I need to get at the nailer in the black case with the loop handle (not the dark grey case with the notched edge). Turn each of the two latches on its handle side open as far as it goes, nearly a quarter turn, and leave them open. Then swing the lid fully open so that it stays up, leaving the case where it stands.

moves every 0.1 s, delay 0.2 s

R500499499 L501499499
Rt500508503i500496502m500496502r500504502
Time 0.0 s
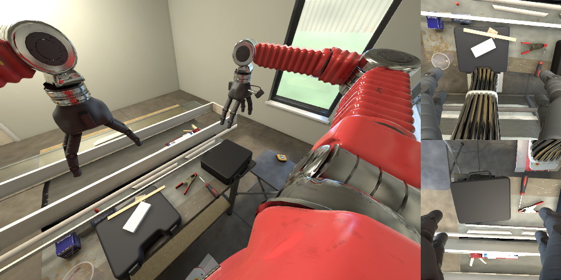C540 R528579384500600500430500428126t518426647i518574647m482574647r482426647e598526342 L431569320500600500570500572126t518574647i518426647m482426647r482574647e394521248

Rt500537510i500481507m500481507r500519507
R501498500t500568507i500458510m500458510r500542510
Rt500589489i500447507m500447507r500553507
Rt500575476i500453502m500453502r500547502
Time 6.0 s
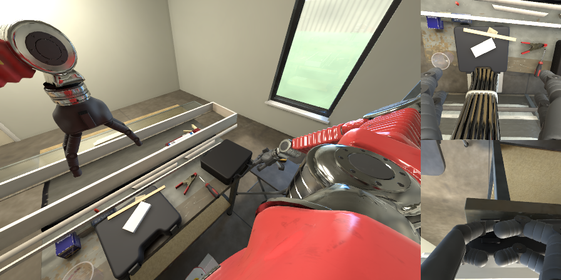C540 R569663392460584536434501425000t500501646i518511608m482512608r482488608e615549325 L431568321500600500570500572126t518574647i518426647m482426647r482574647e394521248

R500493498t500497502
R500485495
R495481491t500499500
R488481489t500502499
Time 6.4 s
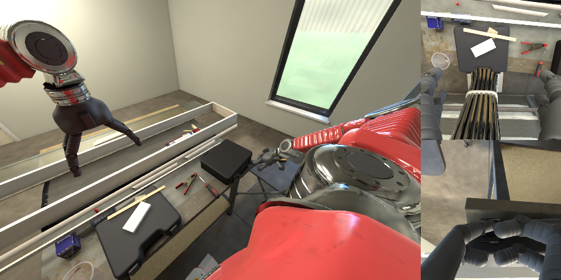C540 R569661390460585535434500425000t500498648i518511608m482512608r482488608e616546323 L431569320500600500570500572126t518574647i518426647m482426647r482574647e394521248

R485482488
R488487491
R492493494
R493496495
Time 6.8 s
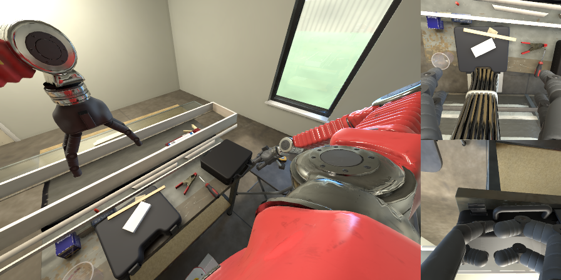C540 R564654386460585535434501425000t500500647i518511608m482512608r482488608e614537326 L431569320500600500570500572126t518574647i518426647m482426647r482574647e394521248

R493497495
R493497495
R493497495e488487512
R494496494e485486514
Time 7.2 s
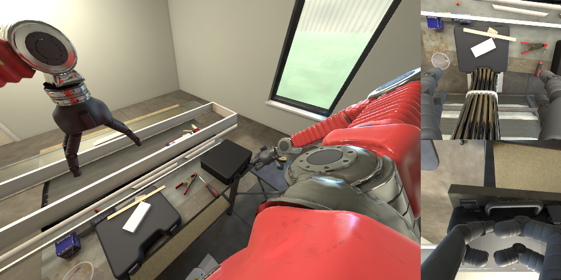C540 R561653384460585535434500425000t500500647i518511608m482512608r482488608e611533329 L431569320500600500570500572126t518574647i518426647m482426647r482574647e394521248

R493497494e487489513
R492497494e489492510
R493497495e492494507
R493497494e493495506
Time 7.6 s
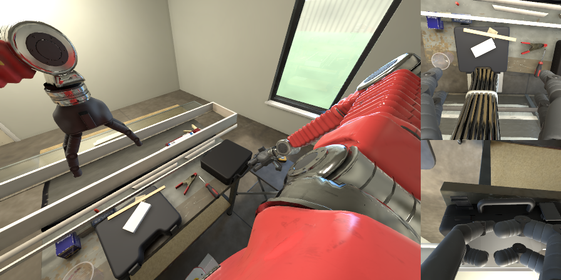C540 R557652382460585535434500425000t500500647i518511608m482512608r482488608e605528335 L431569320500600500570500572126t518574647i518426647m482426647r482574647e394521248

R486496489e491493508
R480496484e486493512
R477496482
R471497478
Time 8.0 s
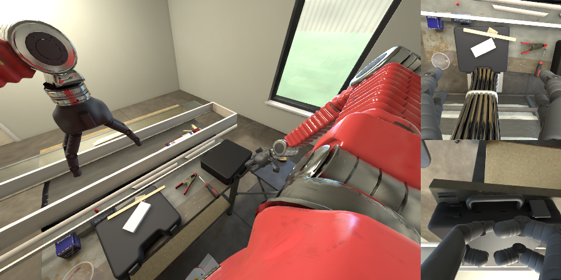C540 R551651378460585535434500425000t500500647i518511608m482512608r482488608e601525339 L431569320500600500570500572126t518574647i518426647m482426647r482574647e394521248

R466499474
R470503475
R477507480
R486509489e497515506
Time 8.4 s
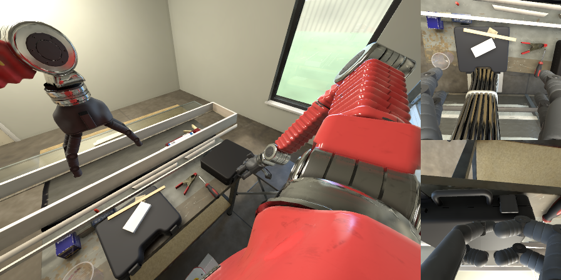C540 R539651367461585535434501425000t500500647i518511608m482512608r482488608e595526344 L431569320500600500570500572126t518574647i518426647m482426647r482574647e394521248

R495509497e496512505
R498509501e499510503
R498508502e500510502
R500505501e500507501
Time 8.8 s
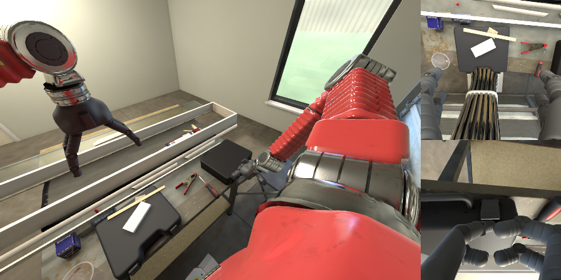C540 R535656365461585535434501425000t500500647i518511608m482512608r482488608e594531346 L431569320500600500570500572126t518574647i518426647m482426647r482574647e394521248

R500504499e500505501
R503505496e499505501
R506506493t501498501e500502501
R511509490
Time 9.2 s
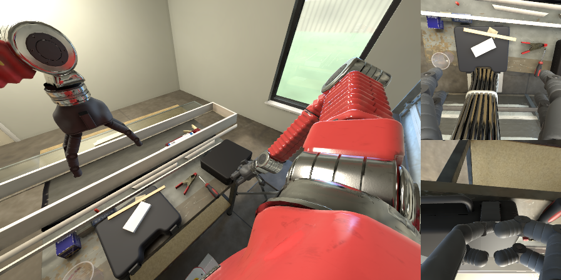C540 R535657365460584536434501425000t499501646i518511608m482512608r482488608e593532347 L431569321500600500570500572126t518574647i518426647m482426647r482574647e394521249

R513512489
R510514490t501497502
R508512493
R505510496
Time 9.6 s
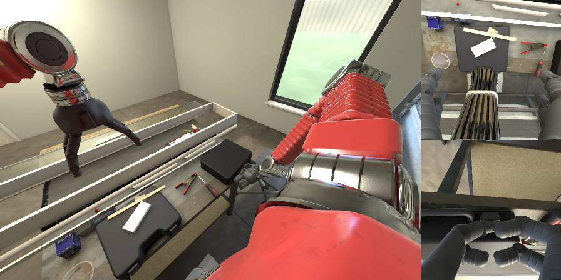C540 R539660361460585536434501425000t500502646i518511608m482512608r482488608e594534347 L431569320500600500570500572126t518574647i518426647m482426647r482574647e394521248

R503507498t500497502
R502504499
Rt500496502
hold
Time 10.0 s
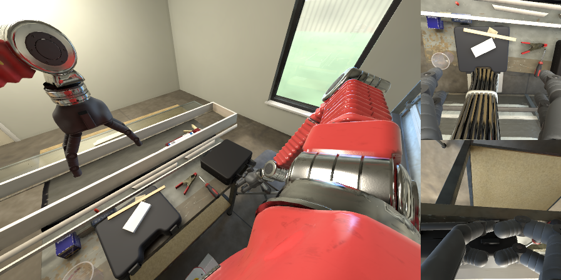C540 R541663359460585535434500425000t500501646i518511608m482512608r482488608e595538346 L431568321500600500570500572126t518574647i518426647m482426647r482574647e394521249

hold
R499494499
R498488499t501495503
R492490505t500499500
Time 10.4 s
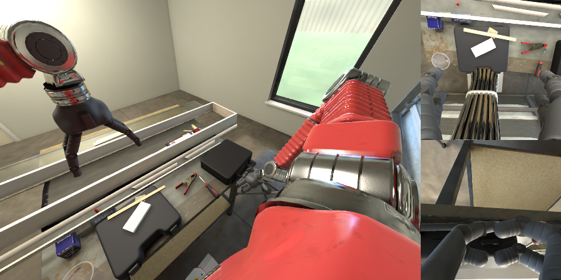C540 R541663359460585535434500425000t500499647i518511608m482512608r482488608e595537346 L431569320500600500570500572126t518574647i518426647m482426647r482574647e394521248

R487497510t500502499
R488506511e501512501
R491510508e500515502
R494507506e500511501
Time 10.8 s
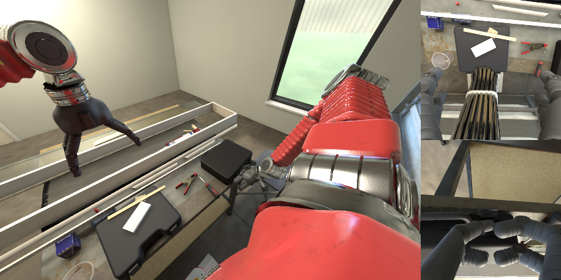C540 R536662363460585535434500425000t501499647i518511608m482512608r482488608e594537347 L431569320500600500570500572126t518574647i518426647m482426647r482574647e394521248

R494501505e499504502
R496494503e494495504
R499488500e489485507
R498477501t499501499e479471511
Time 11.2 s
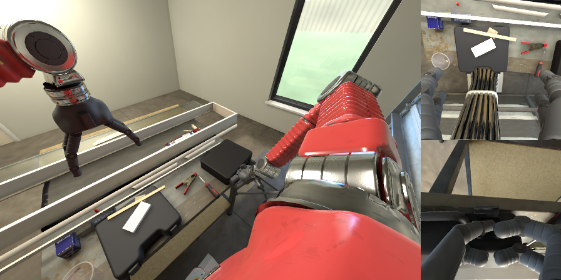C540 R534663365460585535434500425000t501499647i518511608m482512608r482488608e593539348 L431568320500600500570500572126t518574647i518426647m482426647r482574647e394521248

R496466502e471458512
R493457506e469450507
R489450510e475446498
R484449514t499501499e477447492
